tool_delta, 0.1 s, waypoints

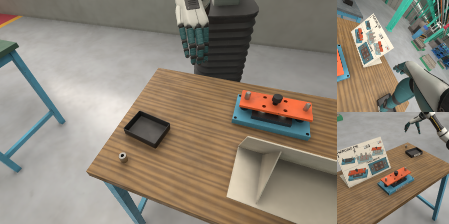R 59 308 520, -1 100 -5, 21 -4 -98, 96, tips 15 -12 123, 21 106 124, 4 106 125, -13 107 122, -28 104 102. Base. Camera 637, -5 74 67, 100 7 0

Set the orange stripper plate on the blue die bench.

R500501501500501501500t500500500r500500500 B476438603
